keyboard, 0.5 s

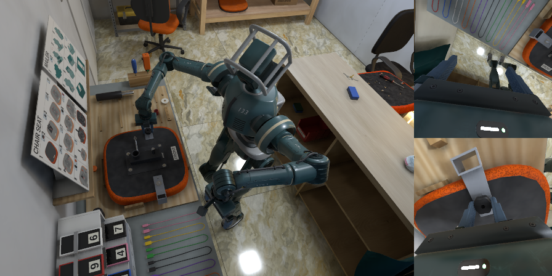R -249 1164 957, 0 100 0, 98 0 19, 34. L 98 892 381, 0 100 0, -52 0 85, 110. Base. Camera 1277, 6 78 62, 100 -7 0

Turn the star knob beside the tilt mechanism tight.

R> q5 z15
